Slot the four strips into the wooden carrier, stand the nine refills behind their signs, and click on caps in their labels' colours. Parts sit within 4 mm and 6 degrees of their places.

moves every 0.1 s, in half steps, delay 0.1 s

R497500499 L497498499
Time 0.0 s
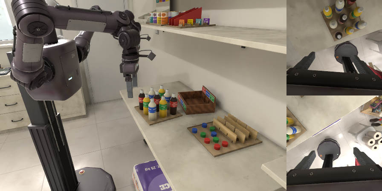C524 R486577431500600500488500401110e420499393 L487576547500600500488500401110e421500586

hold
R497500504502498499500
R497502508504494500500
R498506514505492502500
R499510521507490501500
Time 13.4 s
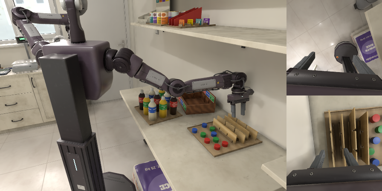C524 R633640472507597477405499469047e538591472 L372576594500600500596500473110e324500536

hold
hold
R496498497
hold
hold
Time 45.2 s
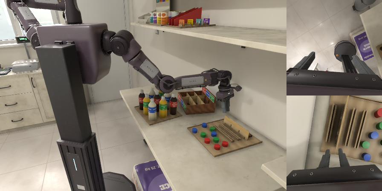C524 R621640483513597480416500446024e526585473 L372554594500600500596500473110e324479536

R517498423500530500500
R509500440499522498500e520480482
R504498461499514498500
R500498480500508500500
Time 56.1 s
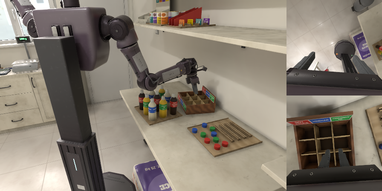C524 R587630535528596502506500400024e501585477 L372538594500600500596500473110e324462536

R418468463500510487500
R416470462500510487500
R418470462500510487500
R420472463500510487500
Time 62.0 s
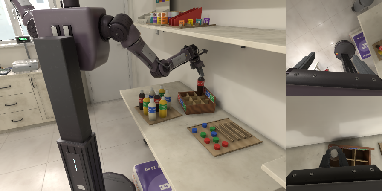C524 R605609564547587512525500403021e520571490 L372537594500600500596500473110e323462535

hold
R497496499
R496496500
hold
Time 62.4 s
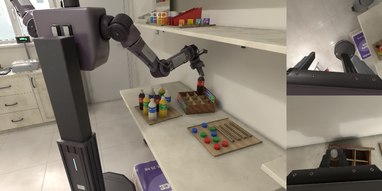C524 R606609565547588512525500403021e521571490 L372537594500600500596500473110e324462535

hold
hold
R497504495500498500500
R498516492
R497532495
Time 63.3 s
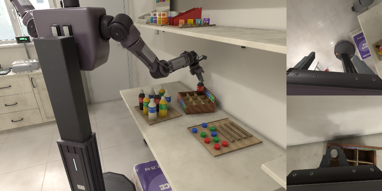C524 R606622564547588512525500403021e520571489 L372537594500600500596500473110e324462535

R496520497
R497506499
hold
hold
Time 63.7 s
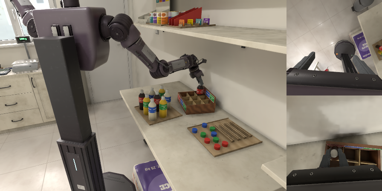C524 R606626564547588512525500403021e520571489 L372537594500600500596500473110e324462535

hold
R497498499500500500515
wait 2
R496498497
hold
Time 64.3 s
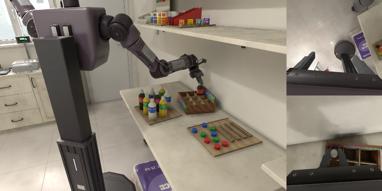C524 R606626564547588512525500403021e520571490 L372537594500600500596500473110e324462535

hold
R496486497
R491466495
R477458489
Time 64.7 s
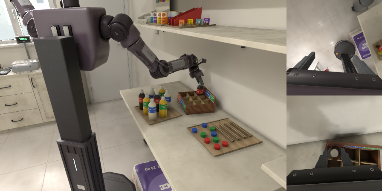C524 R605625564547588512525500403036e520571489 L372537594500600500596500473110e324462535

R460462481
R438476472500500500504
R416488462
R401496459
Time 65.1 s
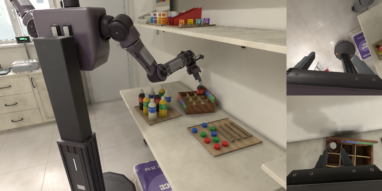C524 R595617560547587512526500403036e512579480 L372537594500600500596500473110e324462535

R397500456
R397500456
R398500458
R397502456
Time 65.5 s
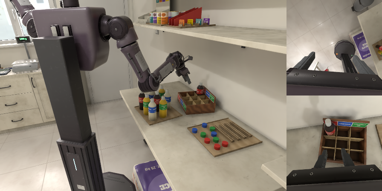C524 R575617552547587513526500403040e503584468 L372537594500600500596500473110e324462536

R397502456
R400500457
R403500459
R419502465
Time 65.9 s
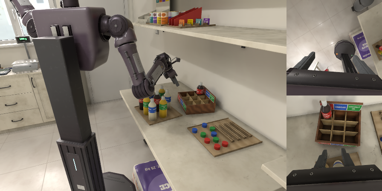C524 R553617542547587513526500403040e497583451 L372537594500600500596500473110e324462536

R444502476
R469502486
R488502493
hold
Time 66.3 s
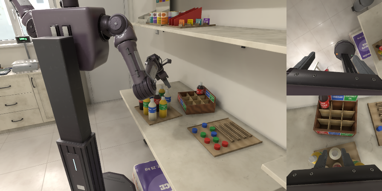C524 R540617537547587512526500403040e499579441 L372537594500600500596500473110e324462536

hold
R499498498
hold
R499502498
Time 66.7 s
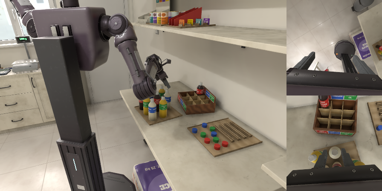C524 R539617537547587512526500403040e499579441 L372537594500600500596500473110e324462536

R502524499500502500500
R502542499
R502540499
R501528497
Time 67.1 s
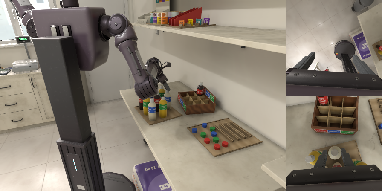C524 R539623537547587512525500403040e501578441 L372537594500600500596500473110e324462536

R499514498
hold
hold
R499498498502500499460
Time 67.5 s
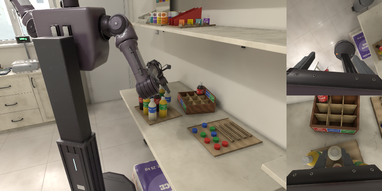C524 R540626537547587512525500403040e502577441 L372537594500600500596500473110e324462536

R499498498
hold
hold
hold
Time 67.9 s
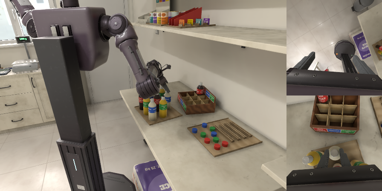C524 R540626537547587512525500403022e502577440 L372537594500600500596500473110e324462536

hold
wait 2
R506478499
R518458500
R537442504500502500500
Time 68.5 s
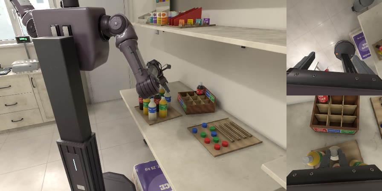C524 R540624537547587512525500403021e502577441 L372537594500600500596500473110e324462536

R556436507
R573440510500502500500
R585452511502504499500
R592468512502504499500
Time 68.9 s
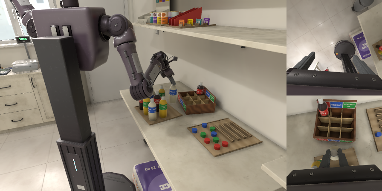C524 R552612539547588511524500403021e494584450 L372537594500600500596500473110e324462536

R596482512500504500500
R601490512
R604494513501504497500
R604498513501504497500
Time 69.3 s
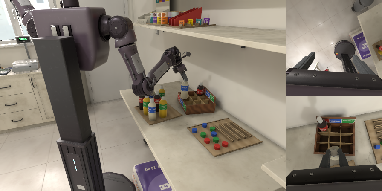C524 R574608542547588510521500402021e498586465 L372537594500600500596500473110e324462536

R603498511502504499500
R596498512500504500500e561468544
R587498512499504498500
R566498509
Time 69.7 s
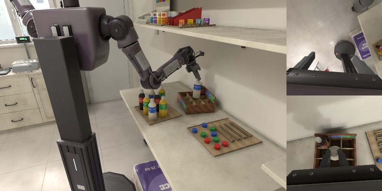C524 R596608545547588509518500402021e509581477 L372537594500600500596500473110e324462536

R541496503
R520494500
hold
hold
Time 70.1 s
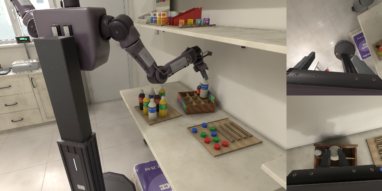C524 R607609547547588508517500401021e516576481 L372537594500600500596500473110e324462535

hold
R497520499502502499500
R499544498
R496560497
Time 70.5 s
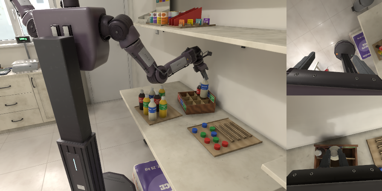C524 R607611547548587508516501401021e516576480 L372537594500600500596500473110e324462535

R497560499
R496546497
R496526497
R496510497
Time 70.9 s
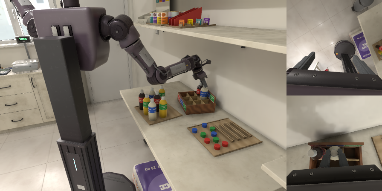C524 R607624547548587508516501401021e516577479 L372537594500600500596500473110e324462535

hold
hold
hold
R497498499500500500515
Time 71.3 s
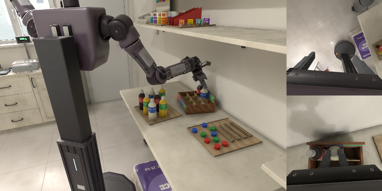C524 R607625547548587508516501401021e515577479 L372537594500600500596500473110e324462535

hold
hold
hold
hold
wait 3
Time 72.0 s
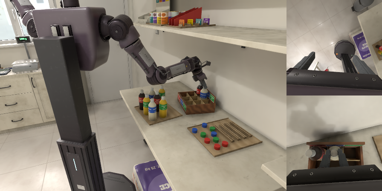C524 R607625547548587508516501401021e516577479 L372537594500600500596500473110e324462536

hold
hold
R497494499
R495478498
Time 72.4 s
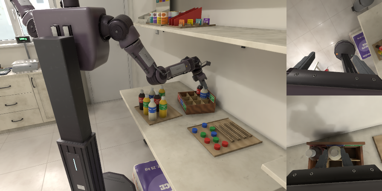C524 R607625547548587508516501401036e515577479 L372537594500600500596500473110e324462536

R488462499
R473460499500498500500
R454468502500498500504
R429482505500498500500
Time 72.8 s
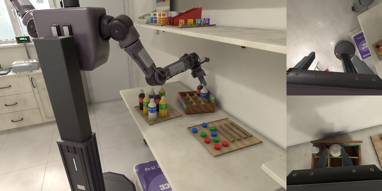C524 R603618547548587509517501401036e514578478 L372537594500600500596500473110e324462535

R409490508500498500500
R400496510500496500500
R399498510
R398500509500498500500
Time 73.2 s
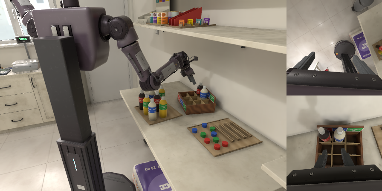C524 R583617549548587510519501402040e506582472 L372537594500600500596500473110e324462536

R398500509498496501500
R398500509
R400500510500498500500
R400500508500496500500
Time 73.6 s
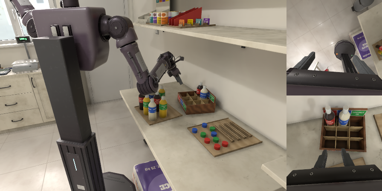C524 R561617552548587511521500402040e503584463 L372537594500600500596500473110e324462536

R400500508501496502500
R404500508501496502500
R416500509
R436500506
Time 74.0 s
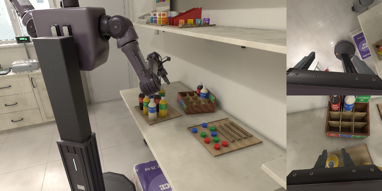C524 R539617554547587512524501403040e506581458 L372537594500600500596500473110e324462536

R460498504498498501500
R479498501
hold
hold
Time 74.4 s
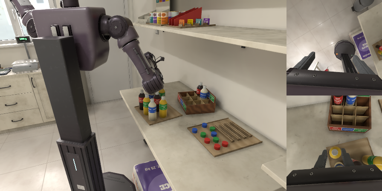C524 R531617555547587512525500403040e509580459 L372538594500600500596500473110e324462536

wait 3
R501500497
hold
R501500497
hold
hold
R501522497
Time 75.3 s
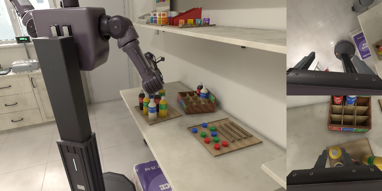C524 R531617555547587512525500403040e509580459 L372537594500600500596500473110e324462536

R502542499
R502540499
R501526497
R501512497
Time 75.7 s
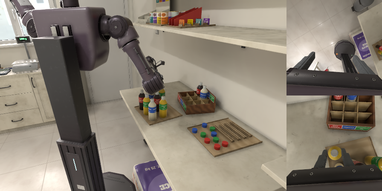C524 R532625556547587512525500403040e509580458 L372537594500600500596500473110e324462536

R499502498
hold
R499498498502500499460
hold
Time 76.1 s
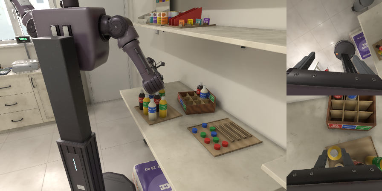C524 R532626555547587512525500403040e509580458 L372537594500600500596500473110e324462536

hold
hold
hold
hold
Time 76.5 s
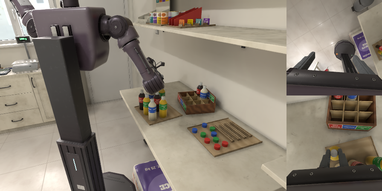C524 R532626555547587512525500403021e510579458 L372537594500600500596500473110e324462536

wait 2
R506480495
R518460491
R540450486
R560448476
